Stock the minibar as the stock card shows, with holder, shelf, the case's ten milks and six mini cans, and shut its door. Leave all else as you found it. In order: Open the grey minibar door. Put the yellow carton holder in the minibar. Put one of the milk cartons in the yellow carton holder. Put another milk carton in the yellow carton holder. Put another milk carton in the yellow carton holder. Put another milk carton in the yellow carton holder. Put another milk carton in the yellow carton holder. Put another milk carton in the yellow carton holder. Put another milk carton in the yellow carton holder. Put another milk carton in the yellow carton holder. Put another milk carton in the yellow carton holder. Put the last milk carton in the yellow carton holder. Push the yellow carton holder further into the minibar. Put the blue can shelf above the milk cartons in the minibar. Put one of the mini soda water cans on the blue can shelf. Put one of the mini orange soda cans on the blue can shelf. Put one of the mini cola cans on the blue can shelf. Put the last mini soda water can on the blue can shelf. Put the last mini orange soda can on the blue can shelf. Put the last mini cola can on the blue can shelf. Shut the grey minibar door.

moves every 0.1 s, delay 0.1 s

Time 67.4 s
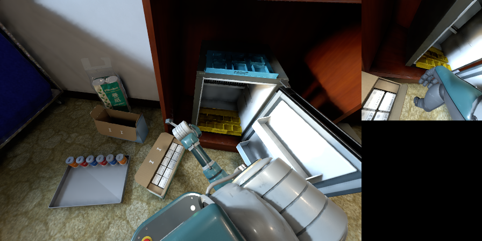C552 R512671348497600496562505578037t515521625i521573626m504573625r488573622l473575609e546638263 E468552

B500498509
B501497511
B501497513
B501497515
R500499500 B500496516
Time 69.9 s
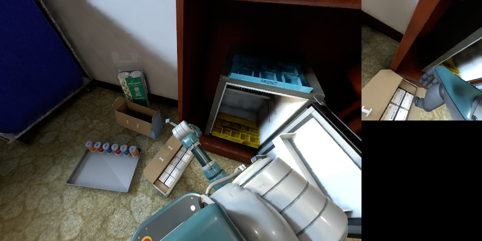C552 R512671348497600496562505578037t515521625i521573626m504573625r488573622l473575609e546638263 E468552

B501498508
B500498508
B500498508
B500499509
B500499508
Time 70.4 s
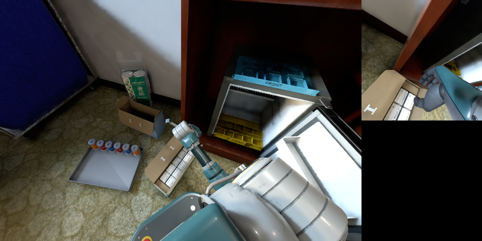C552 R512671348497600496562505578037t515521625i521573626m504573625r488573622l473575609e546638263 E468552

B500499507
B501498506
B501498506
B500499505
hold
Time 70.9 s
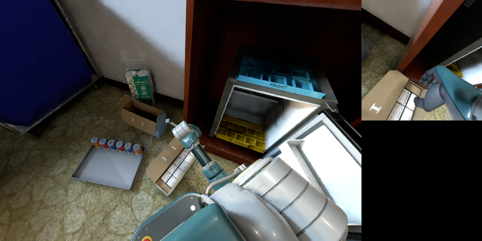C553 R512671348497600496562505578037t515521625i521573626m504573625r488573622l473575609e546638263 E468552

B500500501
hold
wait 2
Re495501497
Re489503493
hold
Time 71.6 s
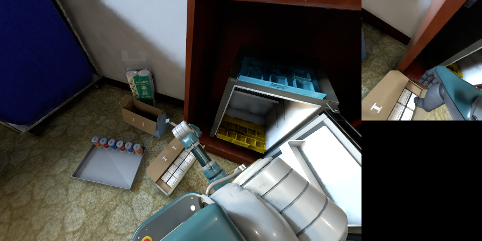C553 R512671348497600496562505578037t515521625i521573626m504573625r488573622l473575609e545638263 E468552

hold
R500499500
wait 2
Rt500499500i500502500m500499500
Rt500492501i499510501m500491496r500494498l500499500
Rt500480501i497521501m501478480r501480486l503485496
Rt500472499i495525499m502472460r502469467l506468480
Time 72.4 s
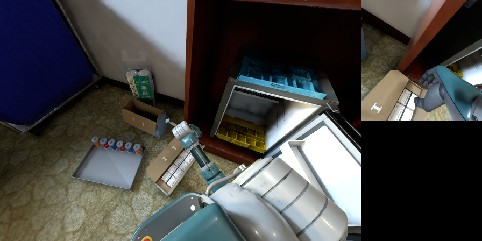C552 R512671348497600496562505578038t515520625i521576626m504571624r488572621l473575609e543639262 E468552

Rt500474498i495523497m502481456r502473453l506466462
Rr501487460l502480458
Rm500499490r501498477l501495470
Rm500500496l501500489
Rl501500498
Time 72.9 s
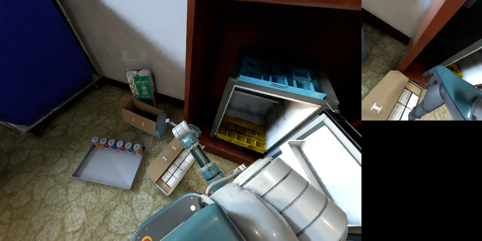C552 R512671348497600496562505578071t515488623i515605624m506544576r490540569l478539565e543639262 E468552

Rr500500499l500500498
Rl500500498
R505501495499500501500t500509502i500490502l500500498
R514506485497500502500t500511502i500485502e523496491
R518508481497500503500t500512501i500484501e529495488
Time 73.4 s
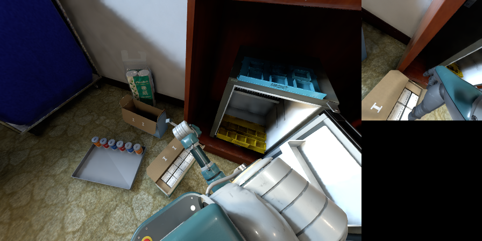C553 R513671347496600495562506578069t515489623i515604624m506544574r490540567l479539561e544639261 E468552

R514507485t500511500i500489500
R508506491t500509500i500490500
R505506494t500510500i500488500
R504507495t500510500i500489500
R504509496t500509500i500494500
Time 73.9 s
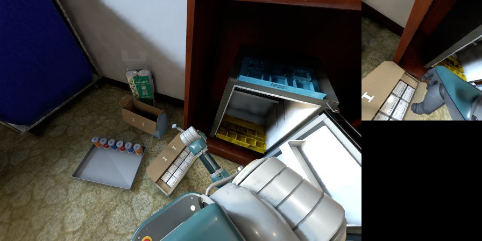C552 R519675340494600493562510578041t515507625i515582626m506544574r490540566l479539560e553637255 E468552

R503510496t500509500i500495500
R502511497t500499500i500498500
R501512498t501506499i501488498m500500499r500500499l500501498
R501513498t500500499i500499500m500500501l500500499
R501513499t500505500m500500501
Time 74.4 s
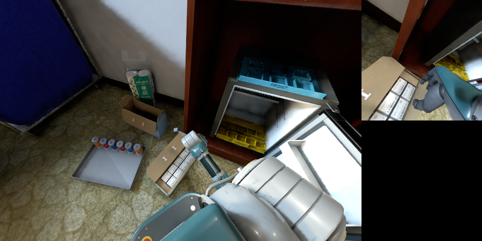C552 R520681339494600493562510578028t515515625i515572625m506544574r490540566l479539560e553637252 E468552

R500510499t500509499i500495499m500500499
R500508500t501521496i502481495m500500497r500500497l501501498
R500508500t500501500i500501500m499500500r500500501l501500500
R500508500m500500501r500500501
R500508499i498513503m500500502
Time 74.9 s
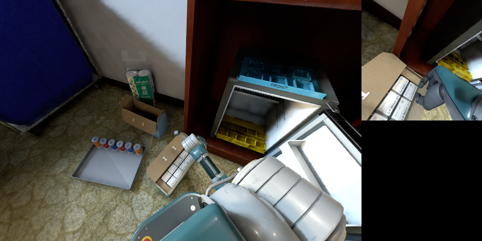C552 R521687338494600493562510578005t516532622i517559623m506544572r490540564l479539558e553637251 E468552

R500508499l500500501
R499508500e501499502
R500508500i500501500
R500508500
R500507500
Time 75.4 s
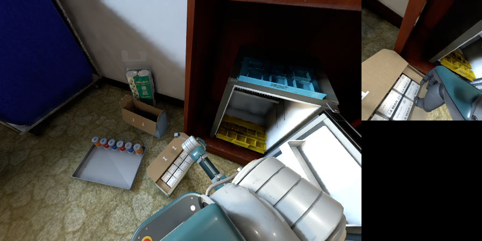C552 R521692338494600493562510578022t515521624i515572626m506543574r490540566l479539560e553637252 E468552

hold
hold
hold
R492499506
R484499513
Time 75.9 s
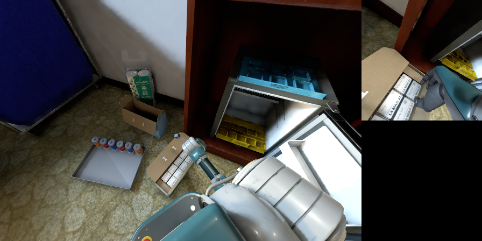C552 R520694339494600493562510578022t515521624i515573626m506544574r490540566l479539560e553637252 E468552

R480500516e489503523
R482500515e491501522
R490499509500501500500e493500513
R496499502
hold
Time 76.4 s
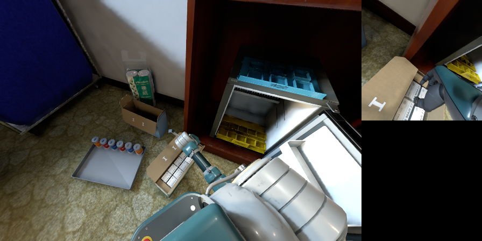C553 R512694345494600492563510577022t515521624i515573626m506544574r490540566l479539560e547638260 E468552

hold
R500508498t500498500i500502500
R499517497501500499500
R499517498
R500511499
Rt500499500
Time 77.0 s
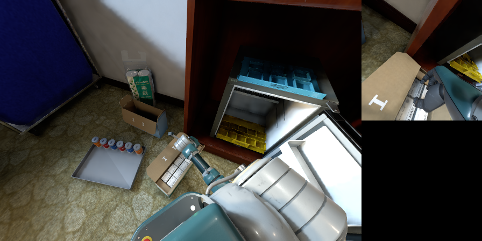C552 R512699345495600493563509577024t515519624i515575626m506544574r490540566l479539560e546638260 E468552

R500502499
Ri500501500
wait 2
R500502500
R500502502i500502500
R501502503500500500500
R501502503
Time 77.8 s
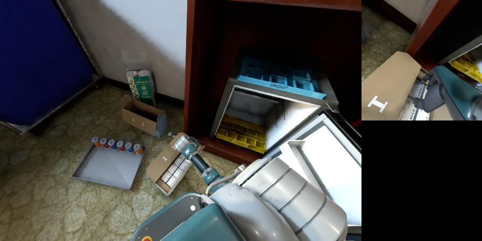C552 R512700345495600494563508577025t515519624i515573625m506543574r490540566l479539560e546638260 E468552

hold
R500502500501500499500i500503501
R499504498506500495500i500504501e507499503
R498505496511500491500t500502500i500500501e508499502
R497504495512500490500t501506499i501495499m500500499r500500499l500500499e501500497
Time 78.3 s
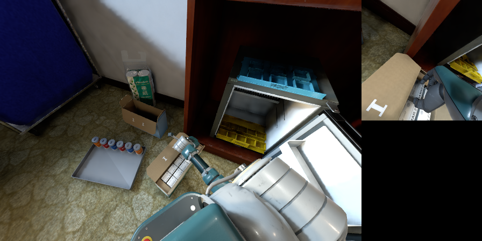C552 R512700346498600498563502577025t515519624i515574625m506543574r490540566l479539560e547638261 E468552

R497502494511500491500t501509499i501491499m500500498e496501494
R499503496t501503500i500496499m500500499
R501503500t501492501i500507500
R503503502t500485502i499514501m500500502r500500501l500500501
R503503502t501485501
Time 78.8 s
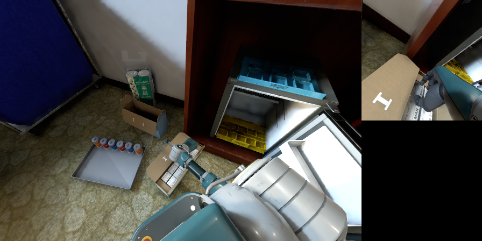C552 R512700346510599513562484576018t514524623i516571625m506543573r490540565l479539559e547638260 E468552

R503503501t501486501m500500501
R502504500500500500500t502488500i500502500
R500505498500500499500t502489500
R498506496502500498500t502489500
R497507494503500497500
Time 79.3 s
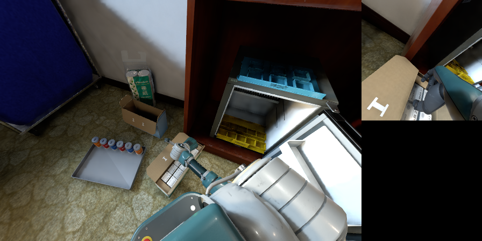C552 R513699347509599512562484576034t514514624i515583626m506543574r490540566l478539560e547638260 E468552

R496508493502500497500t502488501
R496510493502500497500t502487501e498501500
R496511493502500497500t502484501e500500502
R500511496502500498500t503481501e500500503
R503512500t503478500
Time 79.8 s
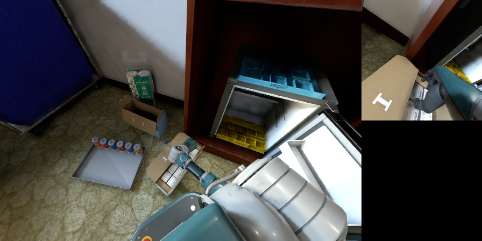C552 R511699346513598517562479576029t514519624i515583626m506543574r490540566l478539560e547638261 E468552

R505512502t504477500
R505513502500501498500t505478499
Rt506480499
hold
R501514496501500497500
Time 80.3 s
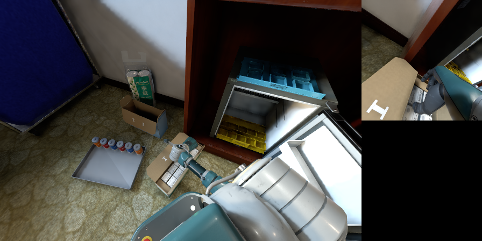C552 R513699349512598517562479576039t513509624i515583626m506543574r490540566l478539560e548638262 E468552

Rt507485500
Rt507486500
R500512496498501500500t507487500
R501510497494501503500t505491500
R501506498493500505500t502499500
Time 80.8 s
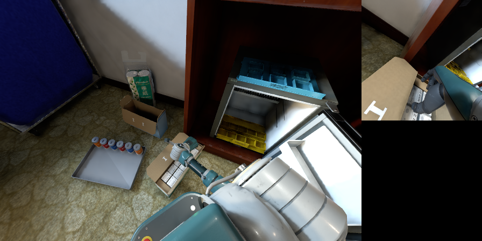C552 R513699349510599514562483576040t515508625i515583626m506543574r490540566l478539560e548638262 E468552

R500503498494500504500t500500499
R499502498
R497502497503500498500t498503500
R497502495505500496500t499505500i500495499r500500499l501500499
R497504493504500496500t500511500i501488499m500500497r500500497l501500498
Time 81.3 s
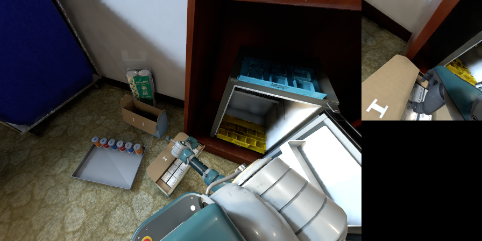C552 R513700347506599509563489577038t515510624i515583626m506543574r490540566l478539560e549638262 E468552

R497506493504500496500t500501500i500501500m499500500r500501500l501500500
R497507493504500496500t500497500m500500501r500500501l500500501
R497509493504500496500t500492501
R498510494504501496500t500491501
R500510496503500496500t501489501
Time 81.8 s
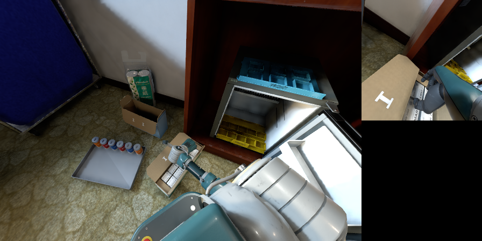C552 R511700345511598516562480576030t514518623i515582625m506543575r490540566l479539560e547638260 E468552

R503511500501500497500t501486501
R506511502t501485501i500501500
R506512502t502485501
R506512502t502486501
R506513502501500497500t502487501
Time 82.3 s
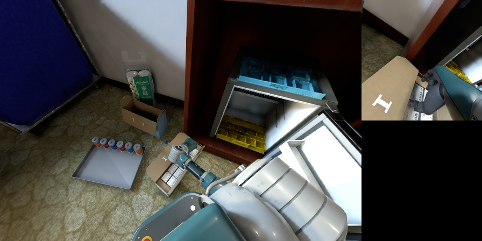C552 R512699347512598517562479576037t514511624i515583625m506543575r490540566l479539560e547638261 E468552

R505513500t503489501
R504514498t504492501
Rt504494500
Rt504496500
R502515496502501497500t504497500
Rt504498500
